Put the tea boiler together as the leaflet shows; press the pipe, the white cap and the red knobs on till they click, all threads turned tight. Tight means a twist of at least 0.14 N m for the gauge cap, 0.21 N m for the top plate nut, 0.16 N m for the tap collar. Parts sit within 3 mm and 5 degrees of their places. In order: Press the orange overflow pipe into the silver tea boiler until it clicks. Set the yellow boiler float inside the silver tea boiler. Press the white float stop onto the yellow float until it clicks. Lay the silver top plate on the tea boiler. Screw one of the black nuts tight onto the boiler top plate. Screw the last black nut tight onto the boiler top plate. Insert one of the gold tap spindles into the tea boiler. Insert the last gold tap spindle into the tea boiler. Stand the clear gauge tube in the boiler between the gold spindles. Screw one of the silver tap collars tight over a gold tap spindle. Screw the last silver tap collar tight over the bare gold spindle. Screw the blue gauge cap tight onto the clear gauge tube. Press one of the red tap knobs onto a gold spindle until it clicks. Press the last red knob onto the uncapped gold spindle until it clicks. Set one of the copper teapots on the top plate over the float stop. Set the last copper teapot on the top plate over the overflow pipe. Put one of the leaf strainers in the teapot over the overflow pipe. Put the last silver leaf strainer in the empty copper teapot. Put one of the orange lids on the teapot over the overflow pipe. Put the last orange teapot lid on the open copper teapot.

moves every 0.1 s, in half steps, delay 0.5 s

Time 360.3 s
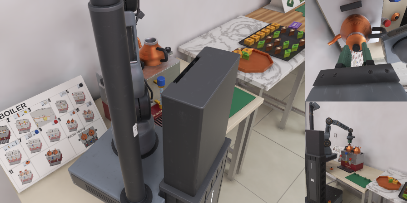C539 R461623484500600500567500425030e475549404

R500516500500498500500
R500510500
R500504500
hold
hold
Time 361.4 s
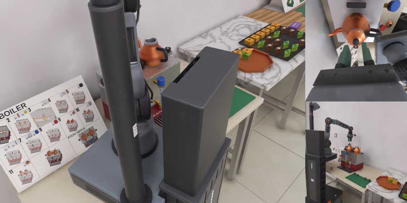C539 R461617484500600500581500441030e476548403

R498500499 B470499550
B466498555
B462498563
B459497568
B456497572
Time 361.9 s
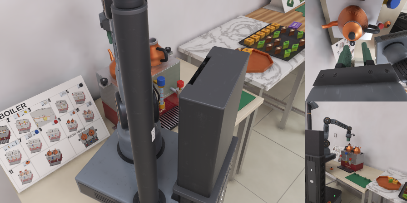C539 R459617477500600500586500449030e481548398

B454497575
B453497577
B452496580
R500500500 B451496580
B451496578
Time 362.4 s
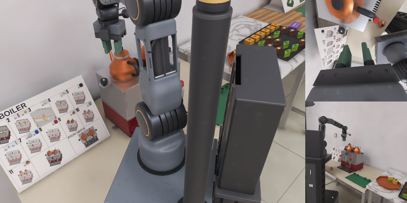C539 R458617459500600500595500470030e497548388

B453496576
B455496575
B456497571
B458497566
B462497561
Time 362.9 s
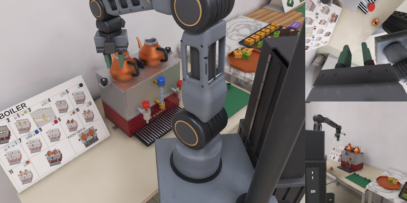C539 R463617436500600500600500500030e521548380

B466497556
B470498548
B474498540
R499500502 B479499533
B484499525
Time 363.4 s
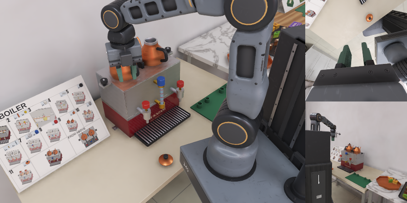C539 R474617417500600500596500528030e546548379

B490499518
R499500502 B495499510
hold
hold
hold
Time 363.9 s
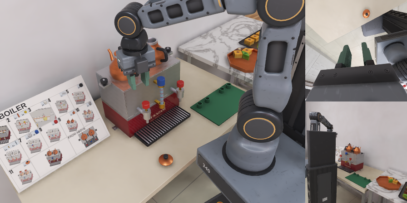C539 R483617408500600500590500544030e561548382

hold
hold
hold
hold
R500500500500500500506 B500500500
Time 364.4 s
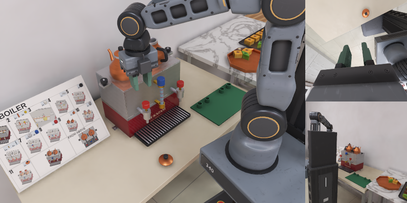C539 R484617407500600500589500545030e564548383

R504506502500502500500
R509518505
R515544510500506500500
R523574516500510500500
R528598519500512500500
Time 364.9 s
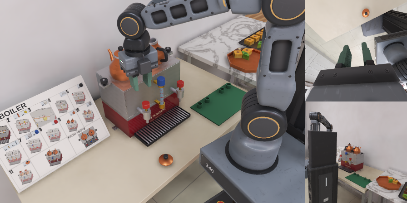C539 R484617407500600500589500546030e564548383

R534612522500514500500
R535616523500514500500
R534614522500514500500
R535614520502514501500
R533616519502514501500
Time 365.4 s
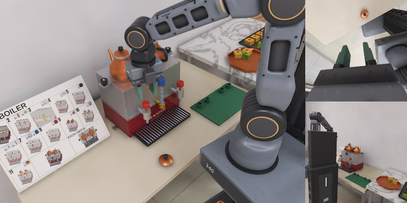C539 R488630410500600500592500540036e563548384

R528618516500512500500
R522618514500508500500
R515620510500506500500
R510618507
R503608504
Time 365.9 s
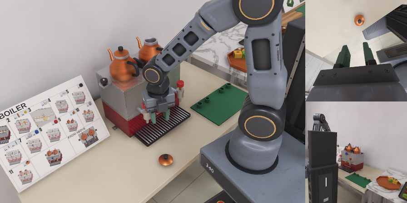C539 R498662416500600500596500527036e552550389

R500590500
R500562500
R500538500
R500518500
R500508500
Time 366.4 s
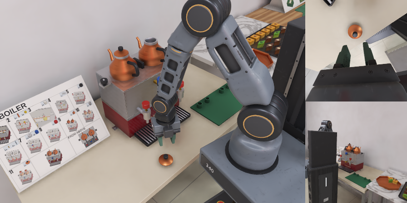C539 R502696419501600499598499521036e528563405

hold
hold
hold
R496506498500502500500
R493514496
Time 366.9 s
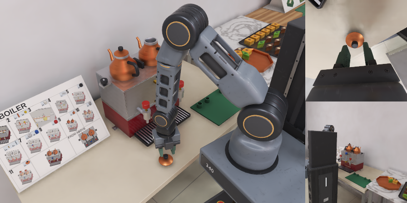C539 R502708419500600500598500521036e517575411

R493522496
R495526497
R498524499
R500518500
R500510500
hold
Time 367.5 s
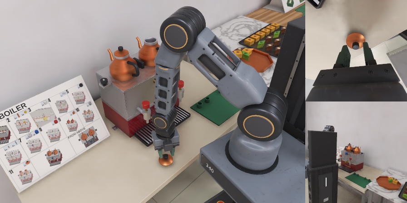C539 R502711419500600500598500520036e515577412

hold
hold
R500498500500500500464
hold
hold
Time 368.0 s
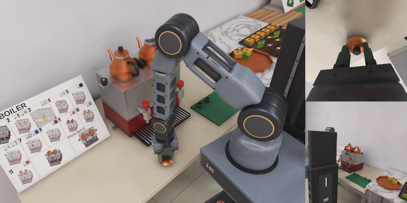C539 R501716418500600500598500520036e512582413

hold
hold
hold
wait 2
R500498500
R500494500
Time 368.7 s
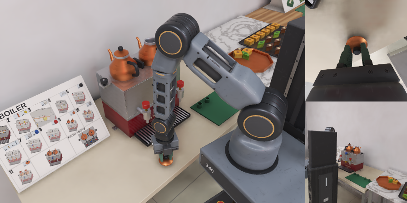C539 R501716418500600500598500520021e512581413

R500488500
R500478500
R500456500
R500426500
R502398501
R501382503500500500500
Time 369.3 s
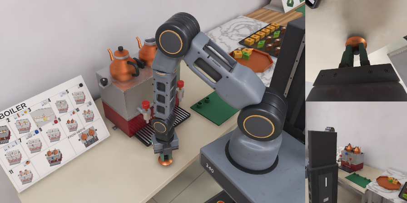C539 R501715418500600500598500520018e512581413

R500376513500502500500
R499376529500506500500
R495384549500508500500
R491394570501512498500
R490406589501514498500
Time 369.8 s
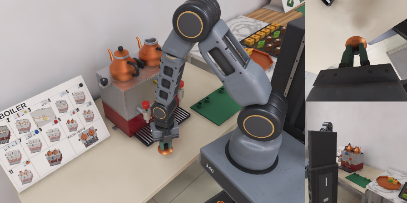C539 R501695418500600500598500521018e523567407

R488418602500516500500
R487426608500518500500
R488430611501518498500
R488430611501518498500
R489430609500518500500
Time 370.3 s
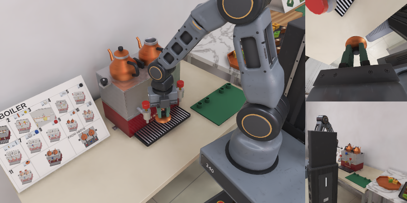C539 R500663431500600500599500513018e547553397

R489432609500518500500
R487432608503518499500
R486430610503518499500
R486428610502518501500
R489436600500516500500
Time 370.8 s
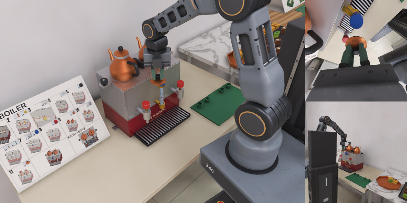C539 R496643461500600499600500497018e548554404

R490446585500514500500
R491454574502512501500
R492474568502510501500
R493508562502510501500
R492534546
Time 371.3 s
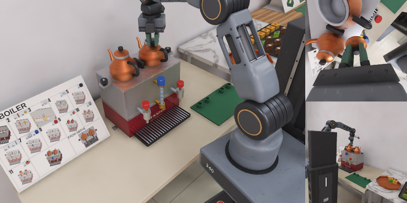C539 R493623491500600500598500480018e542563419

R493538521500502500500
R498528504
R500516500
R500506500
hold
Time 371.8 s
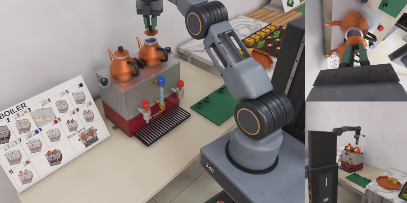C539 R491618509500600500595500470017e535582437

hold
hold
R498498495
R497498492
R499498493
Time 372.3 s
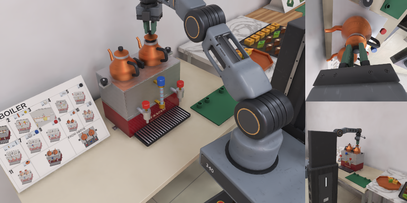C539 R490623511500600500595500469017e534585439

R501502498
R500506500
R500508500
R500508500
R500510500
R500510500
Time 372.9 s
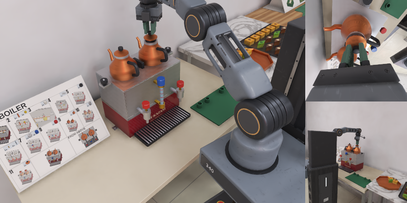C539 R490623510500600500595500469017e534583438

R500506500
hold
hold
R501500498500500500532
hold
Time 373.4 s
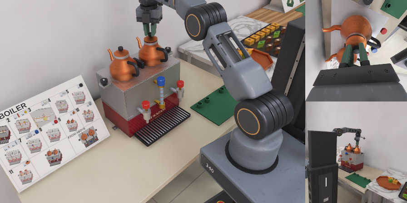C539 R490625510500600500595500469017e535583438

R500500500
hold
hold
hold
R498498499
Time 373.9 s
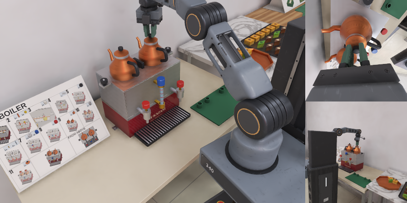C539 R490626510500600500595500469018e535583438

R500484500
R503472495
R518466469
R536466440
R551464414
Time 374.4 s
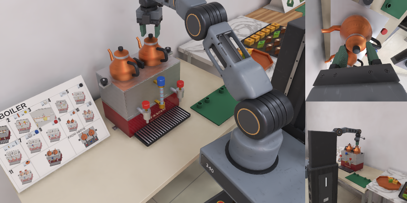C539 R490626510500600500595500469049e535583438

R559466400
R561468394
R563468395
R562468397
R561468399
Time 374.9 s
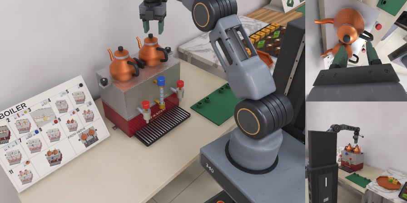C539 R496619501500600500595500469049e539573431

R555470407
R545478422
R527498453
R511514483
R501516498
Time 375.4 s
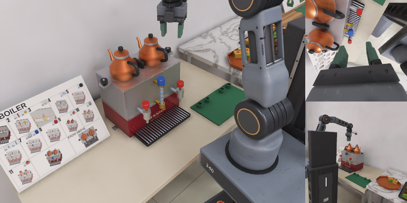C539 R513610473499600500595501469049e556552403

R500508500
R501502498
hold
hold
hold
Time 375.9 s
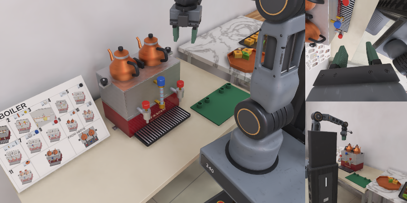C539 R521608459500600500595500469049e566548387

hold
hold
hold
hold
hold
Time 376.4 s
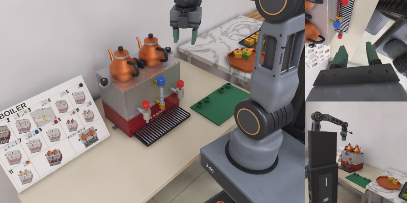C539 R521609459500600500595500469049e565548387

hold
hold
hold
hold
hold
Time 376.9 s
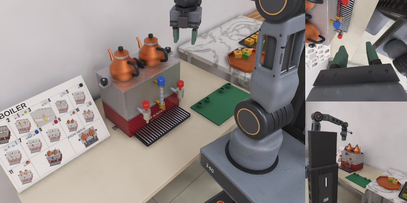C539 R521609459500600500595500469049e565548387

done
